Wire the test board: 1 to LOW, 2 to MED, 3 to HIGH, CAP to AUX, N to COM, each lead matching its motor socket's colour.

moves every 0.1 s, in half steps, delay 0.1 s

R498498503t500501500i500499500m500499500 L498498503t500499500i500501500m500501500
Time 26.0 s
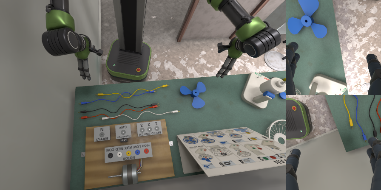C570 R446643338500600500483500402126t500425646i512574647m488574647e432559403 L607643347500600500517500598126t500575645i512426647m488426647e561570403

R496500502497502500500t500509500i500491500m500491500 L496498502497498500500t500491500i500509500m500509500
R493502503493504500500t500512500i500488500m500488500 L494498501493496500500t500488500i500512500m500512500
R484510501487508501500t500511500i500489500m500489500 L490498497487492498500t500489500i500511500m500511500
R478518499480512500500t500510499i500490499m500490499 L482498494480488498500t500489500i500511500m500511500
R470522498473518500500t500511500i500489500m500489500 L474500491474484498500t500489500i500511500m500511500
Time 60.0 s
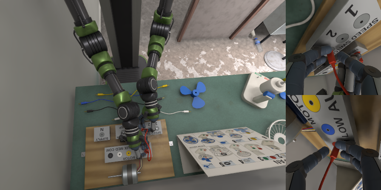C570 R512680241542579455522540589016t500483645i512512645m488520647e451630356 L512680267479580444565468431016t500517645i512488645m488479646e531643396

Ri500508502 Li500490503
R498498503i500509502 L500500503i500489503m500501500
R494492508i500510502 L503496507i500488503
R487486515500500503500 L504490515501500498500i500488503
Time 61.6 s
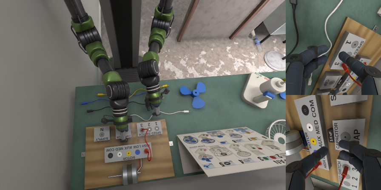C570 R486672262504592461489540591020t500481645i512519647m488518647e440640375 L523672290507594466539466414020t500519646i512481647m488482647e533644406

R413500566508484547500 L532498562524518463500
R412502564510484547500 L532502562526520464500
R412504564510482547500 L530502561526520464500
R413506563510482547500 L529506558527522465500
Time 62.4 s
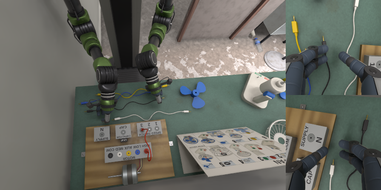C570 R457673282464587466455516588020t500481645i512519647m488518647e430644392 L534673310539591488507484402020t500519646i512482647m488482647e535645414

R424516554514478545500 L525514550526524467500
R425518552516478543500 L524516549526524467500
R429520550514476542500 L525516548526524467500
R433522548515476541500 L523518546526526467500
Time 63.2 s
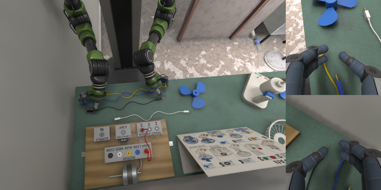C570 R433679298436568464435477573020t500481645i512519647m488518647e422644409 L542678325568574498480516403020t500519646i512482647m488482647e539644423

R466520527509486521500 L517526534523522475500
R477514518 L513522529520518480500
R487508511504496508500 L510518524513514485500
R495502506 L507512517510508490500
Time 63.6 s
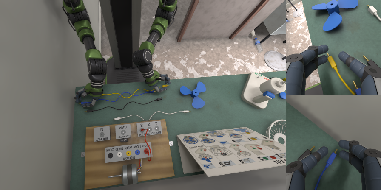C570 R427682302430561462433464565020t500481645i512519647m488518647e420644414 L545682331577563498471533410020t500519646i512482647m488482647e541644427

hold
L502502504501502498500
hold
hold
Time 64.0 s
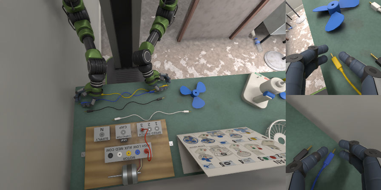C570 R426683303429560462433462564020t500481645i512519647m488518647e420644414 L546683333580560497469538413020t500519646i512482647m488482647e541644429

hold
L496506502
L493516503
L488526503
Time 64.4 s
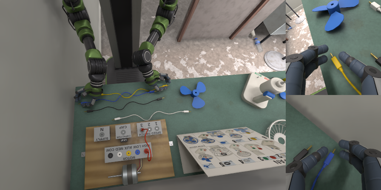C570 R426683303429560462433462564020t500481645i512519647m488518647e420644414 L545684333580560497468537413020t500519646i512482647m488482647e542644429

L486534502500498500500
L489534502
L493532503
L498528503
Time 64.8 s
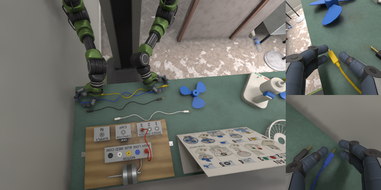C570 R426683303429560462433462564020t500481645i512519647m488518647e420644414 L544689333580560497469537413020t500519646i512482647m488482647e541644428

L499522504
L501520506t500498501i500504500m500505500
Lt500498502i500505500m500506500
Lt500499502i500505500
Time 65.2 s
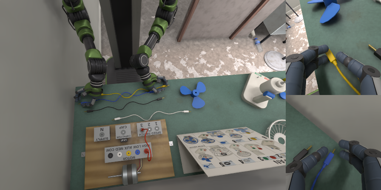C570 R426683303429560462433462564020t500481645i512519647m488518647e420643414 L543690332580560496469536412012t500512644i512483647m488484647e541644427

Lt500504502i500505500m500501500
Li500505500m500501499
Li500505500
Li500506500
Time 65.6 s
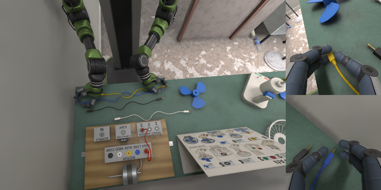C570 R426683303429560462433462564020t500481645i512519647m488518647e420644414 L543690332580560496469536412007t500511644i512489647m488484647e541644427

Li500506500
Lt500499500i500503498m500505498
Lt500490496i500509495m500512495
L505514511t500482491i500514492m500519492
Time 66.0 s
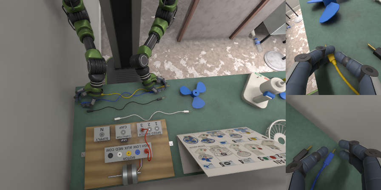C570 R426683303429560462433462564020t500481645i512519647m488518647e420644414 L543691332580560496469536412003t500510643i512495646m488484647e541644427

Lt500481489i500514492m500521491
Lt500483490i500511494
hold
Lt500485492
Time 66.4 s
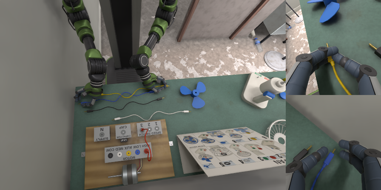C570 R426683303429560462433462564020t500481645i512519647m488518647e420644414 L543691332580559497469537413000t500505641i512500643m488485646e541644427

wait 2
L501502506500500503500
L500490503500504503500
L500466493499508502500
L500440480499512502500
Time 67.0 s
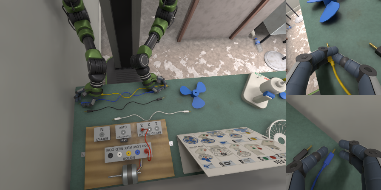C570 R426683303429560462433462564020t500481645i512519647m488518647e420644414 L543690332580560497468538413000t500505641i512500643m488485646e541644427

L497420463500518500500t500490496i500506498m500517494
L496416448500524500500t500496499i500501500m500512496
L496430430498530499500t500497499i500500501m500510496
L498454417498532499500
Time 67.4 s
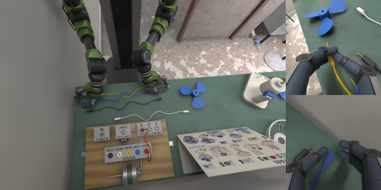C570 R426683303429560462433462564020t500481645i512519647m488518647e420644414 L543679326579560488459538417000t500507642i512500644m488485647e540644426

L503490414498534499500t500495498i500502499m500511496
L505524417500534500500
L508554431500532500500
L507572446499526502500t500492497i500504498m500512496
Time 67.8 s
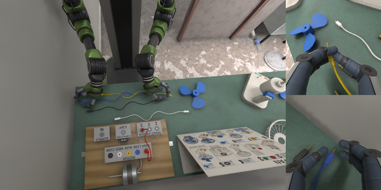C570 R426683303429560462433462564020t500481645i512519647m488518647e420644414 L543677312576560474445538426000t500507642i512499644m488485647e538645422

L506572465499520502500t500489495i500505497m500514494
L505562479499514502500t500487493i500507496m500516493
L503544490t500486492i500509495m500518492
L502528497t500491496i500504498m500514494
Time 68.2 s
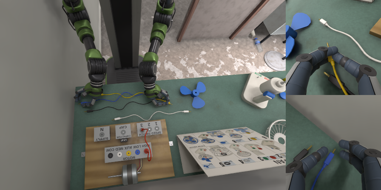C570 R426683303429560462433462564020t500481645i512519647m488518647e420644415 L544688305572560466437538432000t500506642i512500643m488485647e537645420

Lt500496499i500501500m500511496
hold
Lt500494498i500502499m500512496
L500504503500500500500t500491496i500505498m500514495
